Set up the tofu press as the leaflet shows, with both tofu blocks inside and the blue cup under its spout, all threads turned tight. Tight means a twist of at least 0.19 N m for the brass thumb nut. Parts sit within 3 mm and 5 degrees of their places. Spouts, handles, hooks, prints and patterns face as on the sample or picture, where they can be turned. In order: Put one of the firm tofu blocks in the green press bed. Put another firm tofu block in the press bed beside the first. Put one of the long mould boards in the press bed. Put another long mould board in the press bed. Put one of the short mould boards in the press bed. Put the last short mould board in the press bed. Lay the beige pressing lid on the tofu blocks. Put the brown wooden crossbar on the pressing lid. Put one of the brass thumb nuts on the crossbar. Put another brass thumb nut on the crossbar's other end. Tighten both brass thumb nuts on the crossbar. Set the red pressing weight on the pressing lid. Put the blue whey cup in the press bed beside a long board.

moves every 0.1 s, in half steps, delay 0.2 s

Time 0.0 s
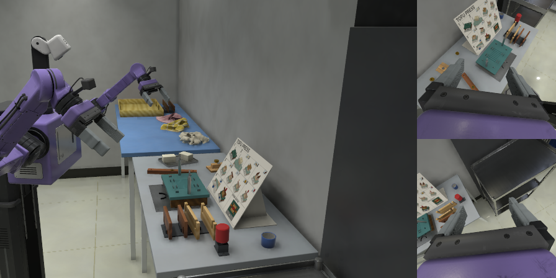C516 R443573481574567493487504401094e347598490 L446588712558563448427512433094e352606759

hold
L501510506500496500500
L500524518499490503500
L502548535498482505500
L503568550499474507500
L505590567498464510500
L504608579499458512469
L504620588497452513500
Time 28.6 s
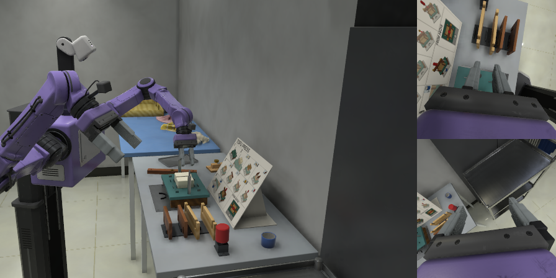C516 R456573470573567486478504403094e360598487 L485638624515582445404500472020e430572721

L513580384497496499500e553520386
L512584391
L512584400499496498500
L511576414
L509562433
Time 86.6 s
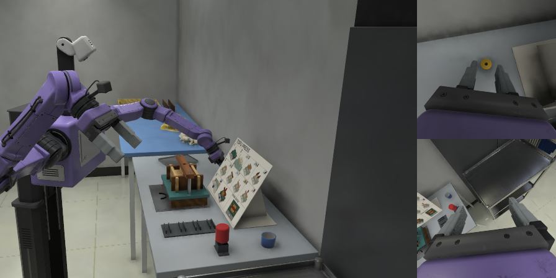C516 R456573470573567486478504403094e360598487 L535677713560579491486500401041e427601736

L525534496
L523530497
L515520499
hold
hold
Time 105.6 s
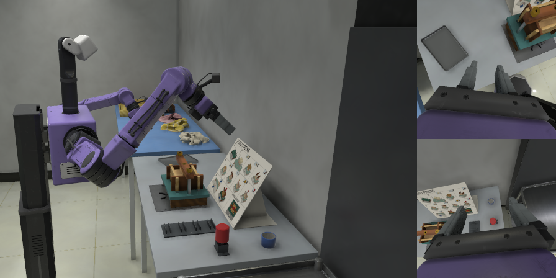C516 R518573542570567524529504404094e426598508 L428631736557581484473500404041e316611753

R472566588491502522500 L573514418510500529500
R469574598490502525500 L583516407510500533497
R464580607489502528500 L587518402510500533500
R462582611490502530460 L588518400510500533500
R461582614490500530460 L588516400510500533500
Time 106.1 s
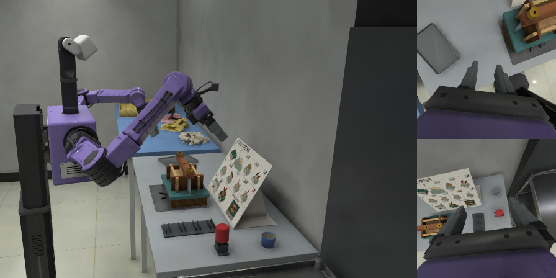C516 R513585557561577520527503404094e427598509 L440634723542590488473500404038e335593758

R461584614492500529465 L589516397511500535500
R460584612492502529500 L589514397509500536500
R460584612492502529500 L589514397508500534500
R460582612492502529500 L585514401509500531500
R461582614492502529500 L579512407508500529500
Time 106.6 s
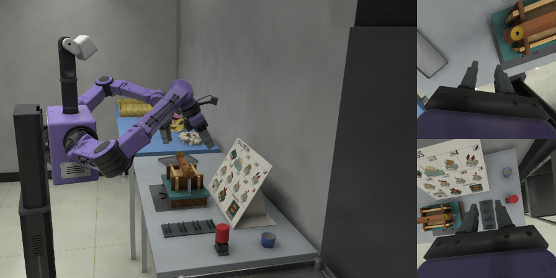C516 R505601579545588514526502403038e433593513 L458637704519598495473500404038e370575748

R461580614492502529500 L564508423507500523500
R461580614492502529500 L547506443505500518500
R459580615492500529500e562478574 L527504464
R457580615492500529500e564486582
R457580615494502528500e563492589
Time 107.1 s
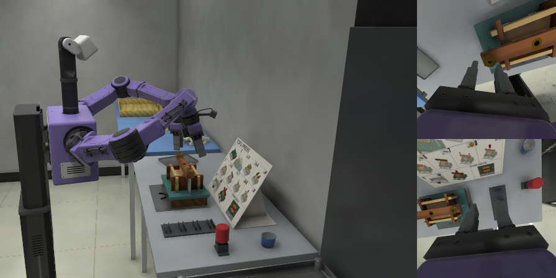C516 R498617601528596507524500403038e443585524 L471639688501600500473500404038e396572728

R461578614494502528500e560500593
R464572606496502527500
R467566595496502524500
R471554580497502521500
R476544564497502517500
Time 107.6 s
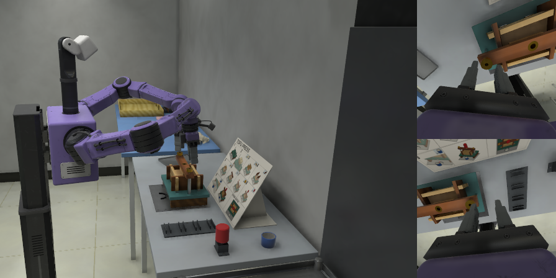C516 R490632622509600502523500403038e455583541 L472639687500600500473500404038e398573726

R485528541 L500498500
hold
R497504508
hold
hold
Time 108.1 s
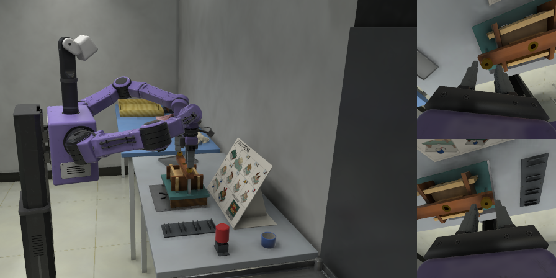C516 R486639632500600500522500402038e460585552 L472639687500600500473500404038e398573726

hold
R501504502500452500500 L500504500501458502500
R502508499500404500500 L500508500499414503500
R502510499500364500500 L500512500499378503500
R502510499500350500500 L500512500500364500500
R500510500500344500500 L500512500500358500500
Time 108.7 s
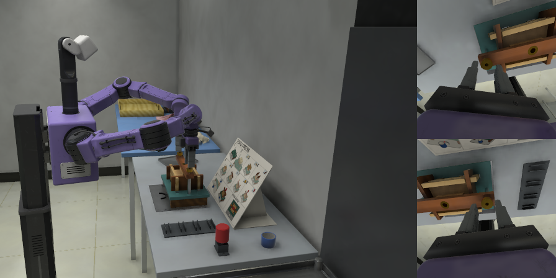C516 R486640633500600500539500408038e460585553 L472639687500600500489500401038e399573725

R500510500500342500500 L500510500500356500500
R500512500500342500500 L500512500500356500500
R500512500500342500500 L502512499500356500500
R500512500500342500500e500498500 L500512500500356500500
R500512500500342500500 L500512500500356500500
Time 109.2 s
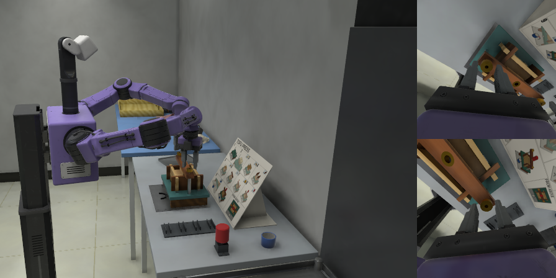C516 R487642632500600500599500486038e460583553 L472642687500600499574500432038e399574726

R500512500500342500500 L500512500500356500500
R500512500500342500500 L500512500500356500500
R500510500500342500500 L500512500500356500500
R499510498500342500500 L500510500500356500500
R498506501500342500500 L500508500500356500500
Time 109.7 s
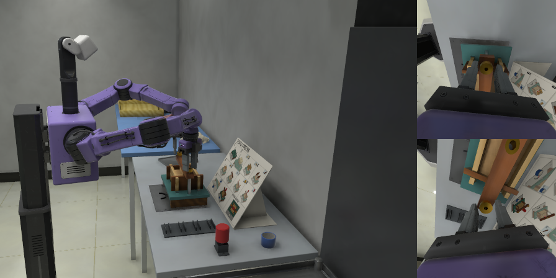C516 R487644632500600500560500580038e460582553 L472644687500600499598500522038e399575726

R498504501500356500477 L500504500500370500477
R500502500500434500500 L500502500500444500500
R500500500500526500500 L501500502500532500500
R500500500500600500500e504512498 L500500500500602500500
R500502500500638500500 L500500500500638500500
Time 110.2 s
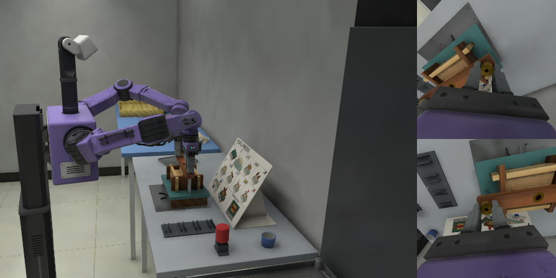C516 R487645632500600500469500595026e459580554 L472646687501600500547500588028e399576726

R500502500500650500500 L500500500500650500500
R500502500500654500500 L501500502500654500500
R499502503500656500500 L501500502500654500500
R499502503500656500500 L501500502500654500500
R499502503500656500500 L501500502500656500500
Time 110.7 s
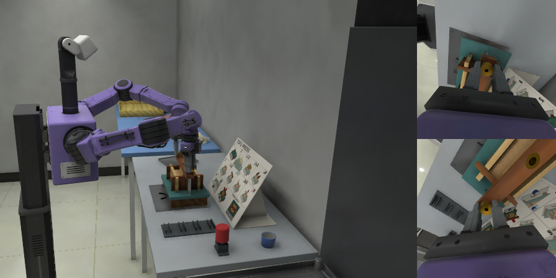C516 R487646632500600500547500588026e460582553 L472646687500600499596500527027e399576727

R501502502500656500500 L501500502500656500500
R501502502500656500500e504518496 L501500502500656500500
R501502502500656500500 L501500502500656500500
R501502502500654500500 L501500502500656500500
R501502502500654500500 L501500502500656500500
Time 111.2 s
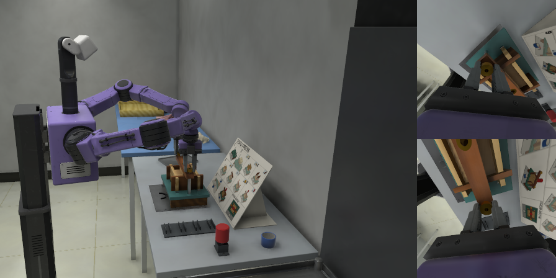C516 R486646632500600500600500503026e460584553 L472646687500600499572500431027e400576727

R501502502500654500500 L501500502500656500500
R501502502500656500500 L503500501500656500500
R501502502500656500500 L503500501500656500500
R501502502500656500500 L503500501500654500500
R501502502500656500500 L503500501500654500500
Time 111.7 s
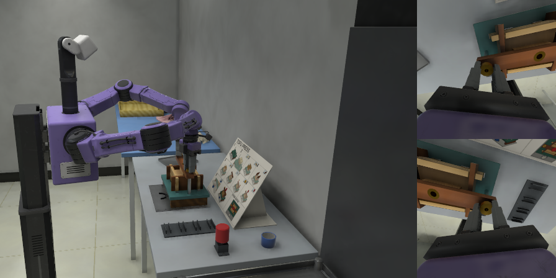C516 R486646632500600500554500416026e461587553 L472646687499600500476500403027e400576726

R501502502500656500500e504522498 L502500499499656498500
R501502502500656500500 L502500499499656498500
R501502502500656500500 L502500499500656500500
R501502502500656500500 L500500500500656500500
R501502502500656500500 L500500500500656500500
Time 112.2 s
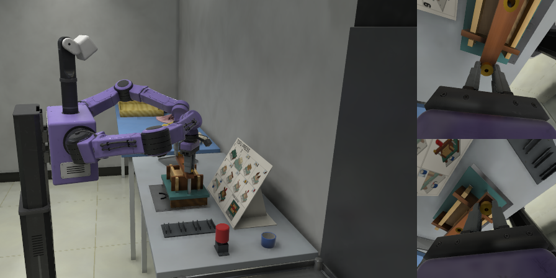C516 R486646632500600500454500411026e462590552 L472646687500600500404500472027e400576726

R501502502500654500500 L500500500500656500500
R501502502500648500500 L500500500500648500500
R500502500500608500500 L500500500500610500500
R500500500500564500500
hold
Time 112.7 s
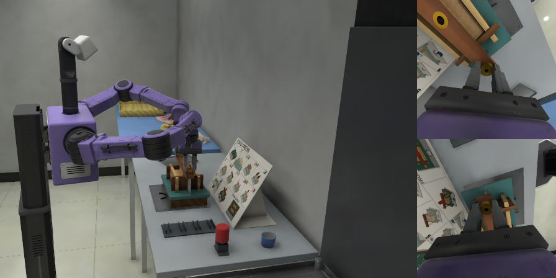C516 R486646632500600500400500495026e462593552 L472646687500600501427500568027e400576726

hold
hold
hold
R500500500500454500512e501502502 L500500500500454500511
R500500500500408500500 L500500500500408500500
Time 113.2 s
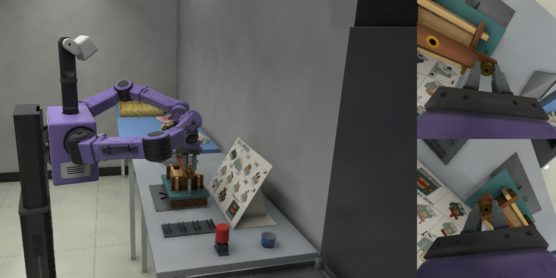C516 R486646632500600500403500523026e462594552 L472646687500600501448500586027e400577727

R500500500500368500500 L500500500500368500500
R500500500500352500500 L500500500500352500500
R500500500500348500500 L498500501500348500500e499494498
R500500500500346500500 L498500501500346500500
R500500500500344500500 L498500501500344500500
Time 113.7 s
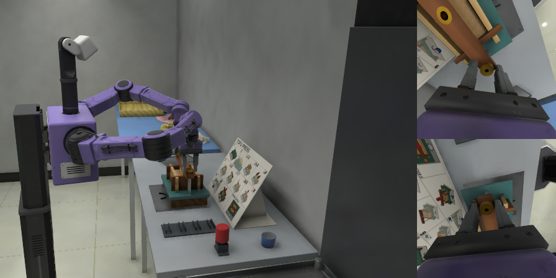C516 R486646632500600500406500467038e462593552 L472646687500600501411500545038e400577726

R500500500500344500500 L500500500499344498500
R500500500500344500500 L500500500499344498500
R500500500500344500500 L500500500500344500500
R500498500502344499500 L500500500500344500500
R500498500502346499500 L499498498500344500500
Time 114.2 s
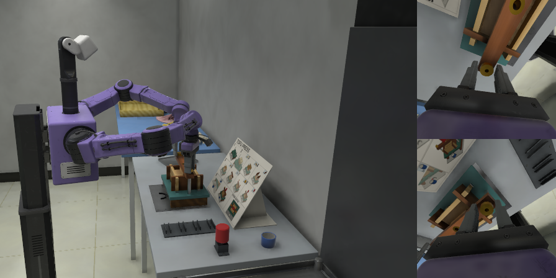C516 R487646632500600500481500402038e461589552 L472646687500600500416500446038e400576726

R500500500500346500500e497492499 L499498498500346500500
R500500500500346500500 L499500498500346500500
R500500500500344500500 L500500500500346500500
R500500500500344500500 L500500500500344500500
R500500500500344500500 L500500500500344500500
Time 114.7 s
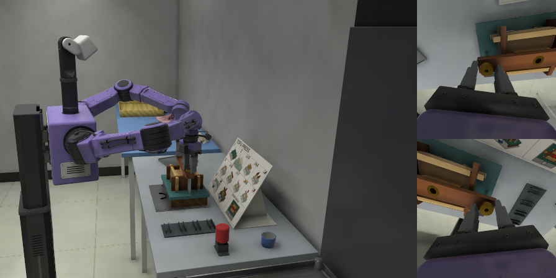C516 R487646632500600500575500434038e461586553 L472646687500600500505500400038e400576727

R498500501500344500500 L500500500500344500500
R498498501500344500500 L500500500500344500500
R500498500500344500500 L500500500500344500500e500494496
R500500500500346500500 L500500500500344500500
R500500500500346500500 L500500500500346500500
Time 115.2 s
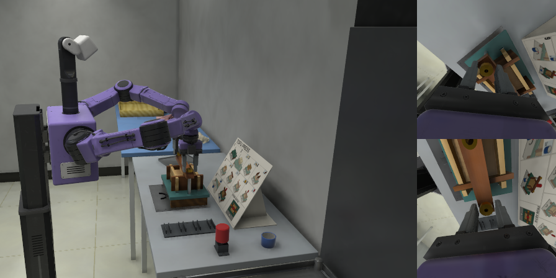C516 R487646632500600500595500532038e460583553 L472646687500600499589500454038e400577727

R500500500500344500500 L500498500500346500500
R500500500500344500500 L500498500500346500500
R500498500500344500500 L500500500500344500500
R500500500500360500477 L500500500500360500476
R500500500498438501500 L500500500498436501500
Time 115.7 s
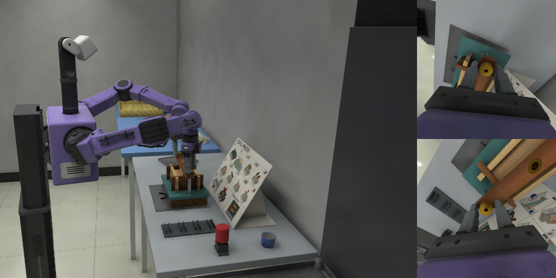C516 R487646632500600500520500598038e459581554 L472646687501600500585499553038e399576726

R498500501500528500500e504510500 L500500500498526501500
R498500501500602500500 L500500500498600501500
R498500501500638500500 L500500500500638500500
R498500501500650500500 L500500500500652500500
R498500501500654500500 L501500502500656500500
